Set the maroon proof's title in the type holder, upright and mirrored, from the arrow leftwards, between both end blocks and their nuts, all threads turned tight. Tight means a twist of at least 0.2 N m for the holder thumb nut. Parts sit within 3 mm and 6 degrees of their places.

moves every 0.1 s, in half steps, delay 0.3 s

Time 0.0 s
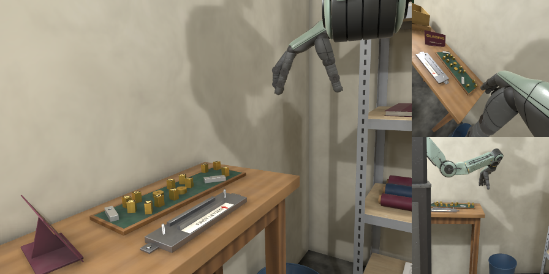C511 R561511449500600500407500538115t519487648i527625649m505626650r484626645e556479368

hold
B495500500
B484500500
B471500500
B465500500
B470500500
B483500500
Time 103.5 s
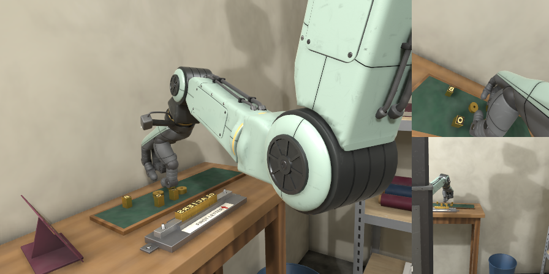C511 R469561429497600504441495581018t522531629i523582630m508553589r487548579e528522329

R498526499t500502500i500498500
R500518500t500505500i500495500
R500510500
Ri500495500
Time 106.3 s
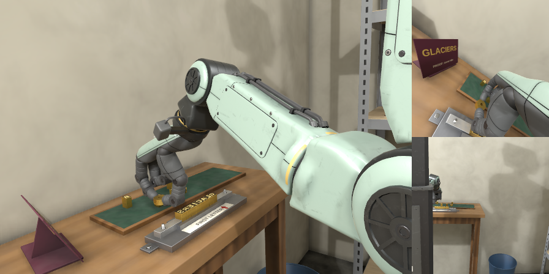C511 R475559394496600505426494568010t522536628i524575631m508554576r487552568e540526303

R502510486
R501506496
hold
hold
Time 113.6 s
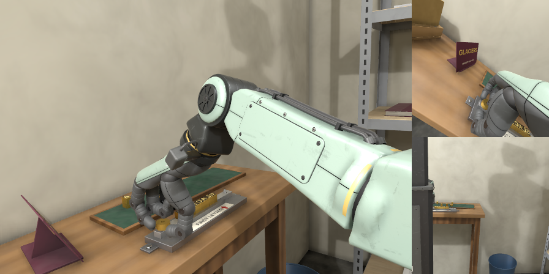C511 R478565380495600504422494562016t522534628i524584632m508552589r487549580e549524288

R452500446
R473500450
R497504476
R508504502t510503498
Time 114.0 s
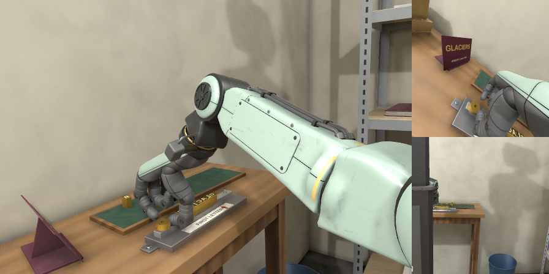C511 R476565386496600504422495563014t513533629i523579631m508552589r487549580e544525295

R516502509t505502498
R516500509t504502498
Rt501502499
Rt499502499
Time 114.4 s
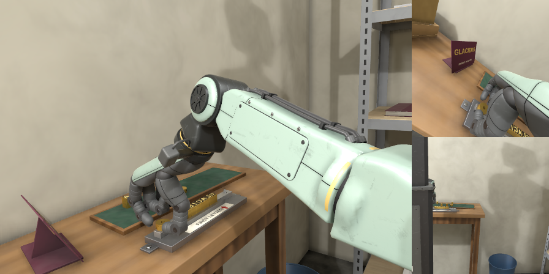C511 R475566382496600504422495562015t524532629i523579631m508552589r487549580e547525292

Rt498500501
R499500496t497499501
R499500475t497499501
R502500459
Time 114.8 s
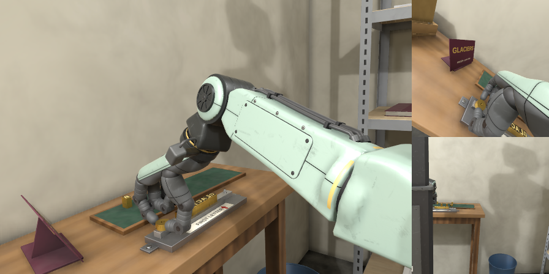C511 R477566383496600504422494563013t526534628i523579631m508552589r487549580e547525291

R520500498
R536500548
R518500570
R483502549i500494498
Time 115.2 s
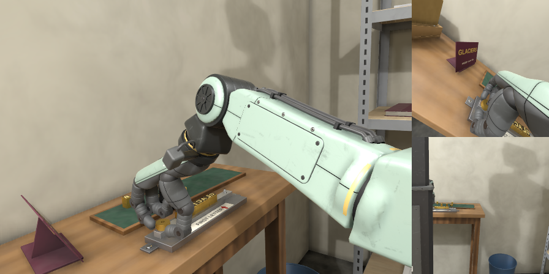C511 R477566378496600503422494562015t523533629i523582631m508552589r487549580e549524288

R456500493i500499499
R453498442
R480498434i500501500
R508502452t514502499
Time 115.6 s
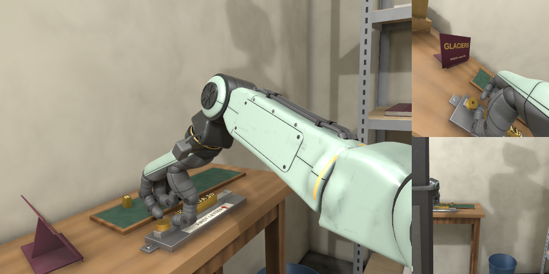C511 R479566389496600503422495563014t522533629i523579631m508552589r487549580e544525295

R533504510t506502499
R545502553t501501500
R523500555
R489500530t499500500i500498500
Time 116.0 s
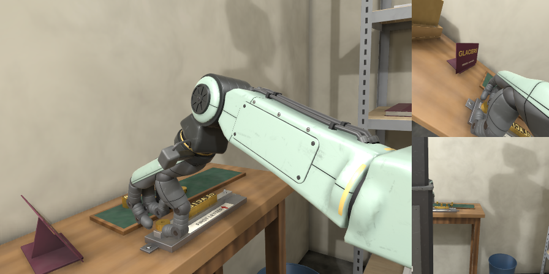C511 R476565378496600504422494562014t522533629i523580630m508552589r487549580e549525289

R461498484
R454498446
R477500443
R509502471t506503499
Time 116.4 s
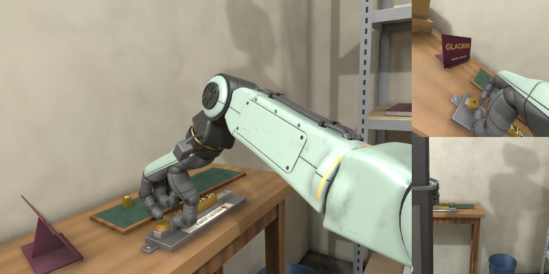C511 R479566387495600503422495563014t523533629i523580630m508552589r487549580e545525294

R537502515t501501500
R545500551
R522500553t499500500
R487500529i500498499
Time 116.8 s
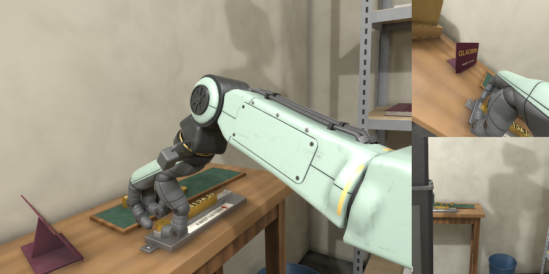C511 R476566379496600504422495563014t523533629i523580631m508552589r487549580e549525289

R459500483
R453500446
R479500444
R507500471t507503498
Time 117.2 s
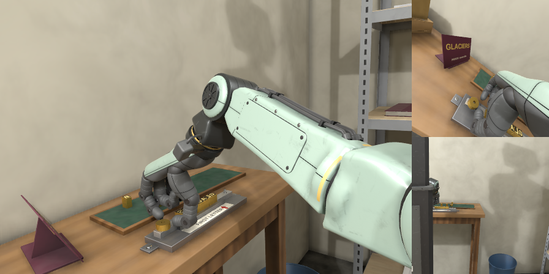C511 R478566387496600503422495563014t521533629i523579631m508552589r487549580e545525294

R535502515t502501499
R545502551
R524500553t499500500
R488500528
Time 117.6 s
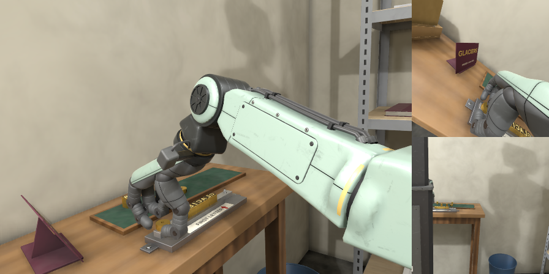C511 R476565379496600504422495563014t523533629i523579630m508552589r487549580e549525289

R459500483
R453500448
R477500443
R504502457t514501500
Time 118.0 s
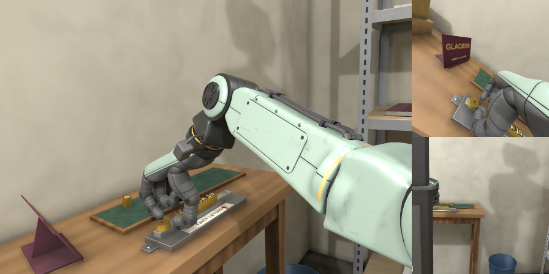C511 R478566387496600503422495563014t521533628i523580630m508552589r487549580e545525294

R530502505t509501499
R542500548t502500500
R524500558t499500500
R490502533
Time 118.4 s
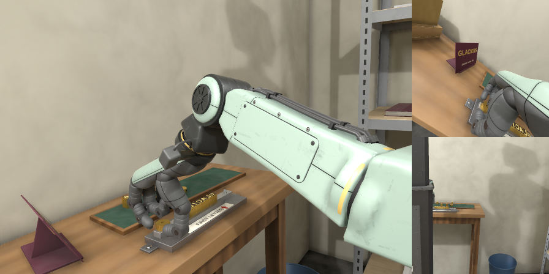C511 R476565379496600503422495562014t521533629i523579630m508552589r487549580e549525289

R463500485t499500500
R454498446
R473500444
R496502459t510502499
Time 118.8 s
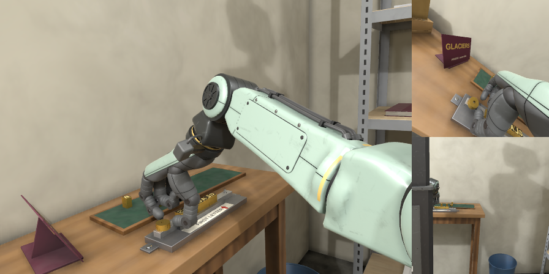C511 R478566387496600503422495563014t522533629i523580630m508552589r487549580e545525294

R515502486t504501499
R522502504t501500500
R521500513t501500500
R516500515
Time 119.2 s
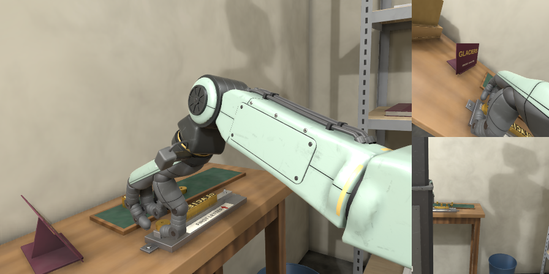C511 R475566378496600504422494563014t521533629i523579630m508552589r487549580e549525290

R516500517
R518500518
Ri500495499
hold
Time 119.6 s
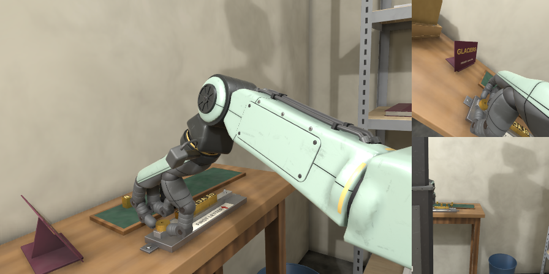C511 R478566380496600504422494562015t522533629i523582631m508552589r487549580e548525289

Ri501494498
Ri501493498
hold
R494502500i501492497
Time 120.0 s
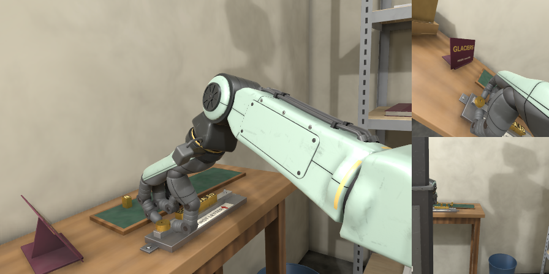C511 R479566382496600504422494563016t522533629i522583632m508552589r487549580e547525290

R485502500i501492497
R482500484i501493497
R482500470
R499500477i500497499
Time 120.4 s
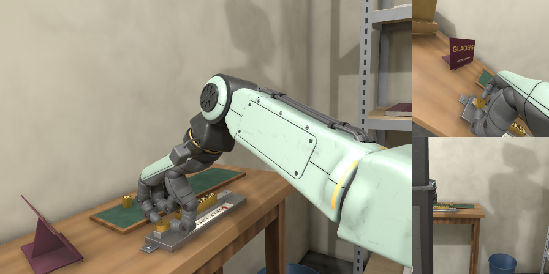C511 R479566382496600504422495563015t522533629i523581631m508552589r487549580e547525290

R514500494i500501501
R516500509i499504502
R520500518i499503501
R520502523
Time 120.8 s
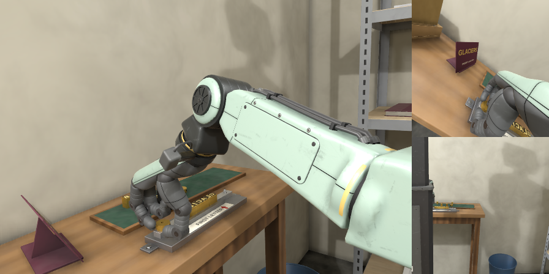C511 R476566378496600504422494563012t522533629i524576629m508552589r487549580e549525289

R523502528i498503502
R523500528i498503502
Ri497503503
Ri496503503
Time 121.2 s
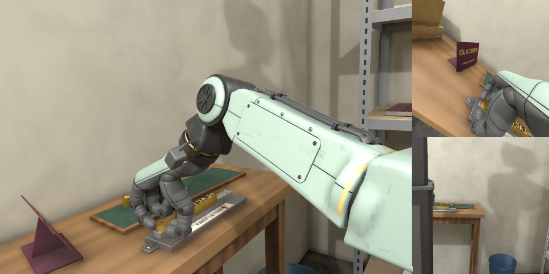C511 R477566378495600503421495561013t522533629i525578629m508552589r487549580e548525288

Ri495503503
R520502529
R517502532i494503503
R516502536i494504503
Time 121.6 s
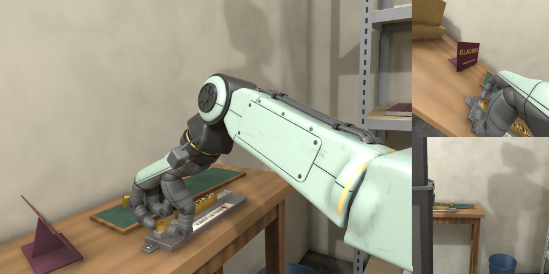C511 R477566378496600503420494560013t522533629i526579629m508552589r487549580e548525289

R516502536
Ri494506504
Ri494505503
R519502527
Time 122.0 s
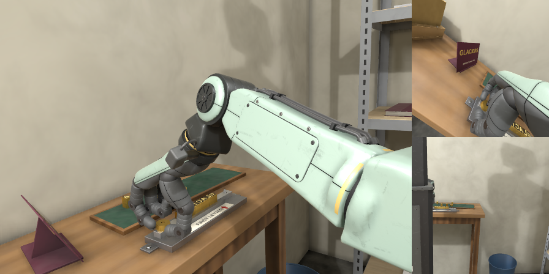C511 R476566379496600503420495560013t522533629i524577629m508552589r487549580e548525289

hold
R516502522
R512502516i494506503
R505500510
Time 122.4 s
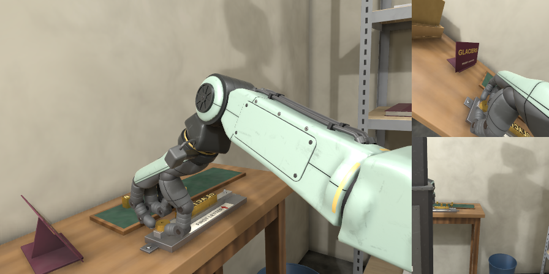C511 R476566379496600503420494560013t522533629i523579630m508552589r487549580e547525290

R499500502
R494498498
R486494492i499498498
R488490492500500500500i501495497
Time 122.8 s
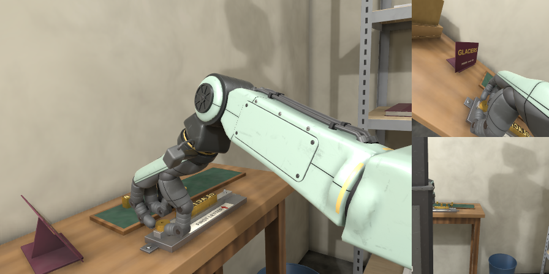C511 R477565380496600504422494562015t522533629i522582632m508552589r487549580e548525289

R496486499500498500500t500498500i499507501
R502480515500492500500i500499499
R505478533500484500500t500498500
R507482559498470499500
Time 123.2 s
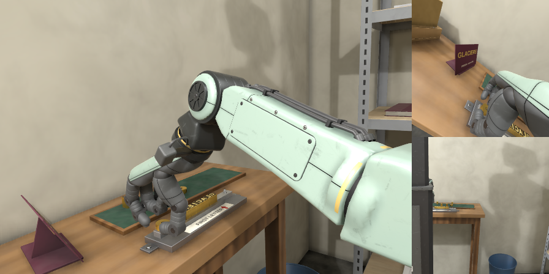C511 R474564378496600504422494562015t522533629i523582631m508552589r487549580e549525290

R509488580498460499500
R510494591500454500500
R512498591500452500500
R512498591500454500500
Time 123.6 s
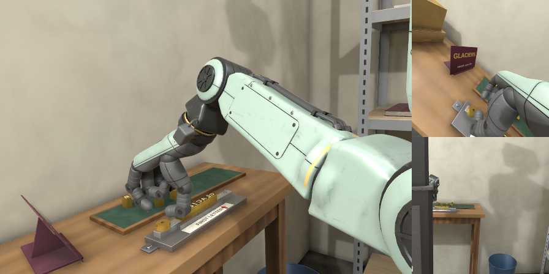C511 R476560388495600503412495548017t522531629i523582631m508552589r487549580e543526298

R511498589500454500500
R510498584500456500500
R510498578501460498500
R508500571501462498500
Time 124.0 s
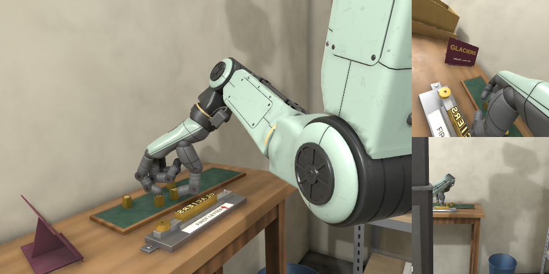C511 R478559408495600501401494514017t522531629i523582631m508552589r487549580e534524324

R508500565500466500500
R507502559500470500500
R507504552502472501500
R506504537502480501500
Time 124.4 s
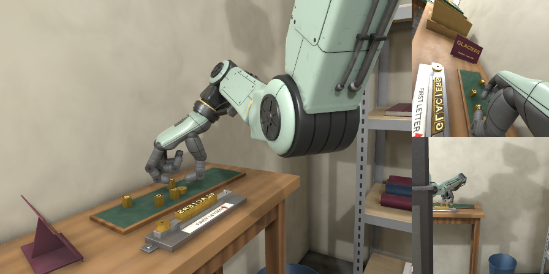C511 R480559425495600499402495482017t522531629i523582631m508552589r487549580e530514350

R502502520501490498500
hold
R500500500
hold
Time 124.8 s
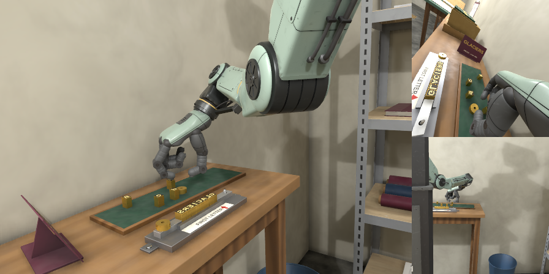C511 R481560435495600498407494465017t522531629i523582631m508552589r487549580e528503367

hold
R498506499
R495514496
R493524494
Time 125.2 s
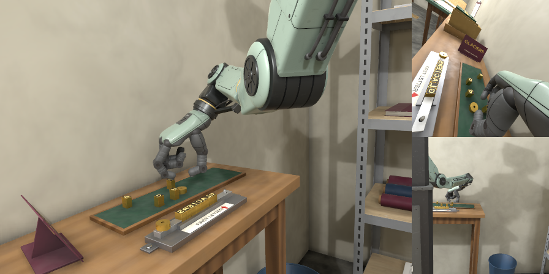C511 R481560435495600498407495464017t522531629i523582631m508552589r487549580e528501368

R493530494
R495530496
R498528499t500502500i501498499
R500518500t500505500i501494499
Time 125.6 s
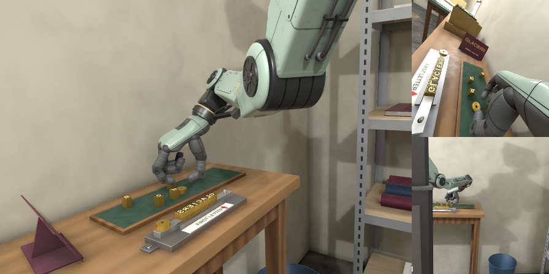C511 R480564434495600498407495464017t522531629i523582631m508552589r487549580e527502368

R500508500i501495500
Ri500495500
Ri499500500
Rt500498500i500499500
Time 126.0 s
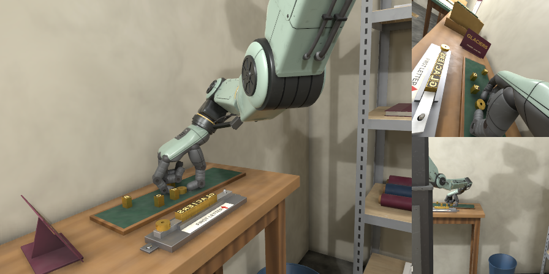C511 R480569434495600498407495464013t523533629i524578630m508552589r487549580e527501368

Rt500501499i501497499m500500499r500500498
Rt500503498i501494497m500500496r500500496
Rt500505498i501494497
Rt500505499m500500496r500500496
Rt500502500i500497500m500500496r500500497
Rt500501500m500500496r500500497
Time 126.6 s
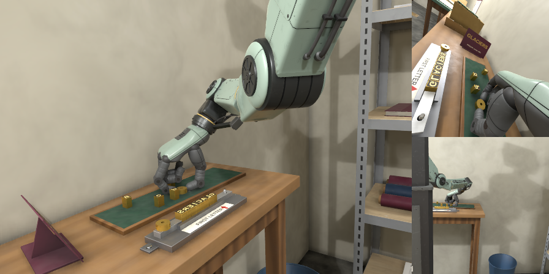C511 R480569434495600498407495464011t522534628i524576630m508552588r487549578e527501368

Rt500502499m500500496r500501497
R500494500i501495498m500500496r500501497
R500486500t500503499r500501497
R502472499500502500500t500501500i501496499m500501497r500501497
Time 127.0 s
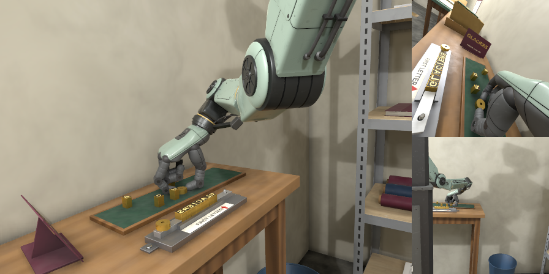C511 R480569434495600498407495464010t522535628i524576631m508552582r487549573e527501368

R507460496500506500500m500501499r500501499
R519464491500520500500m500501501
R532472485500536500500t500502499i500496498r500500501
R542484477499548502500t500503498m500500501
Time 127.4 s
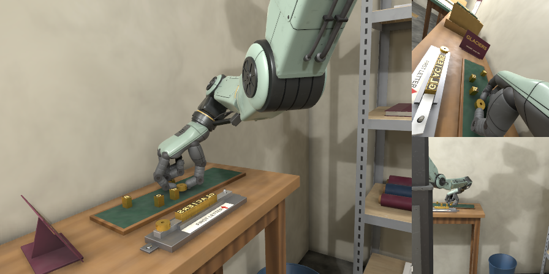C511 R480566434495600498407495465010t522535628i524576631m508552578r487550570e527502367

R547494475499554502500i501495497m500500498r500500499
R552500474500558500500t500504498i501494497r500501498
R556502473500564500500t500505498
R561504470500570500500i501494498m500501499
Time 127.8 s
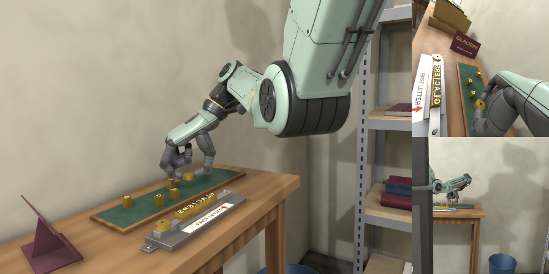C511 R485560432495600500401495484010t522535629i524575631m508553579r487551570e532511355

R557506471500566500500m500501499
R547510476501554498500t501505498
R529512486501534498500
R514512494500516500500
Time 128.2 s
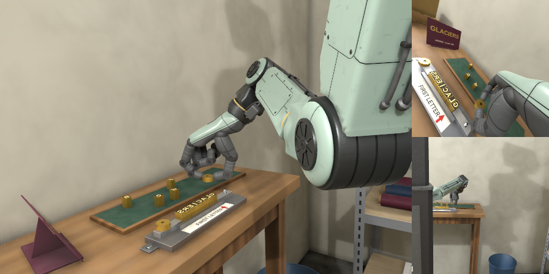C511 R499560425495600502407494537010t522536628i524575630m508554577r487552568e538521333

R507508498498506499500
R502504499501502498500t500503499i501495498r500500499
R500500500501500498500t500501500i501497499
Rm500499502r500499501
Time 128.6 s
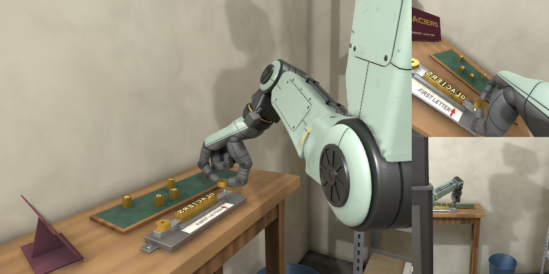C511 R506562422495600504422494562010t523536628i524575631m508554576r487552568e540524321

Rt500501499i500497499r500499503
R499504502m500499503
R501506502502500501500
R502508501
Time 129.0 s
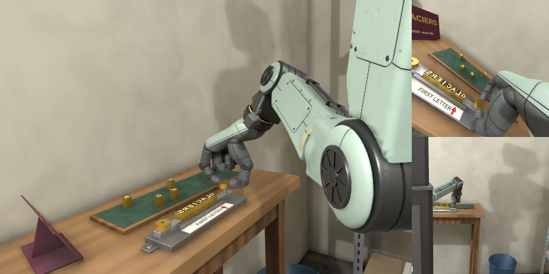C511 R507562421496600503422495563011t523535629i524575631m508554576r487551567e540524320

R500512500502500501500
R500510500t500501500i500499500
R500508500t500499500i500501500
hold
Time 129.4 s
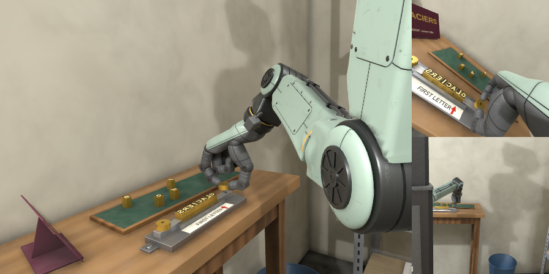C511 R507563422496600504422494562010t523535629i523575631m508553579r487551570e540524320

Rt500499500i500501500
Rt500499500i500501500
Rt500497500i500502500
hold
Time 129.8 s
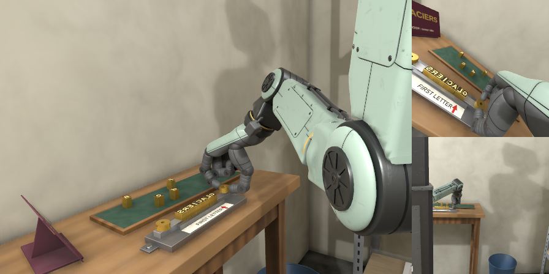C511 R507565422495600505422493562012t523534629i523576631m508553579r487551570e540524320

R500500500
R501500498t500501500i500502500m500499504r500499504
R498500479m500499507r500499506
R495500455498500499500m500500507r500499506
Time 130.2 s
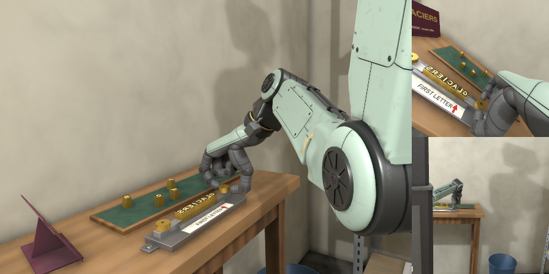C511 R507565422496600505422494562016t523531629i523578631m508553579r487551570e540524320

R513498485i500500499m500500505r500499505
R537498543m500500503
R523500570
R490500560i500493498
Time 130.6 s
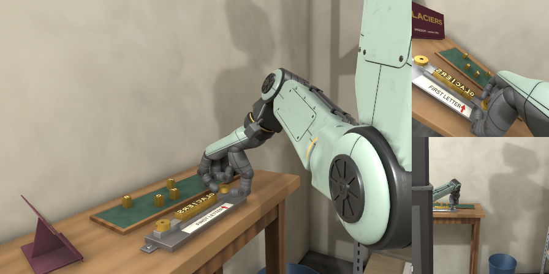C511 R506565416496600504422494562015t523532629i523581631m508552586r487549576e540525315

R460498507i500498500r500500501
R449496447m500500501
R476498428500500500500t501501500
R506502439
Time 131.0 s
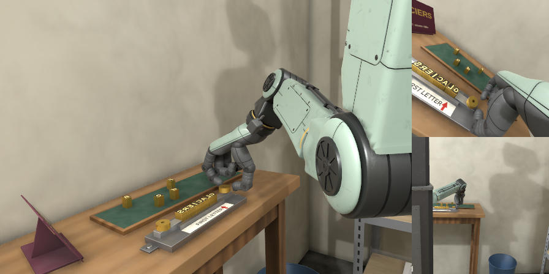C511 R507565428496600503422494562014t523533629i523579630m508552588r487549578e540523325

R534504498t503502499
R548502554t501501500
R528500573
R491500556
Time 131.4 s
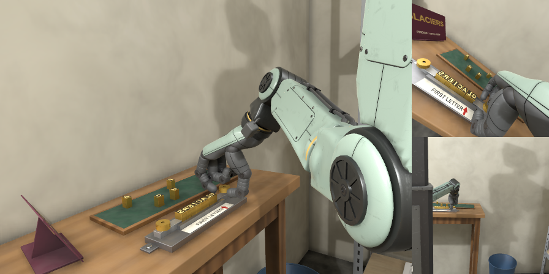C511 R505565416496600504422494562014t522533629i523579630m508552589r487549579e540525315

R460498502
R447498446r500500501
R476500428
R506502437t508502499
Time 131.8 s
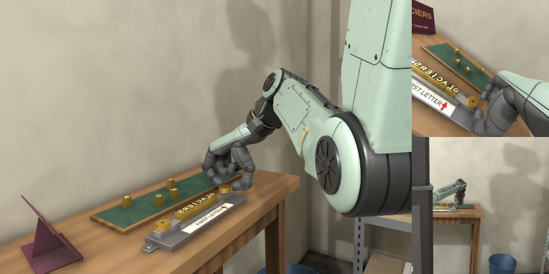C511 R507565428495600503422495562014t523533629i523579631m508552589r487549579e540523326

R533502495t504502498
R545502551
R528500573t501500500
R493500558
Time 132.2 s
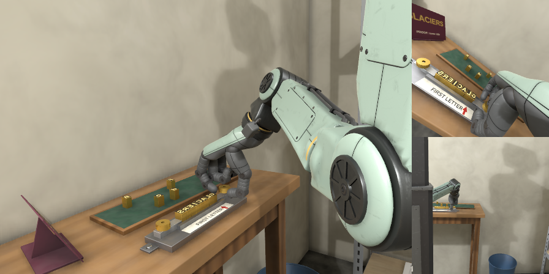C511 R506565416496600504422494562014t522533629i523579631m508552589r487549580e540525315

R461498503
R450498445
R474500427t501500500
R504502439t508502499
